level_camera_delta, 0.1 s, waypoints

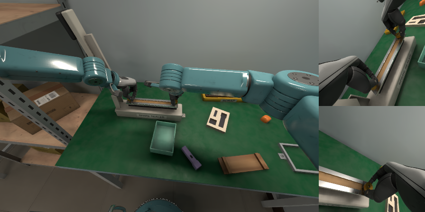R 73 405 390, 0 100 0, 49 0 87, 10, tips 13 30 124, 17 64 125, 6 45 63. L -130 403 407, 2 100 0, -52 1 -85, 0, tips 20 -44 120, 18 -52 122, 7 -45 62. Base. Camera 513, 0 75 66, 100 0 0

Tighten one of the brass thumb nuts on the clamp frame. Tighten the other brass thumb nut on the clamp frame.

R499499500500501500490t512534485i505468484m500500500 L499501501t500478489i504523487m500500500 B500500500
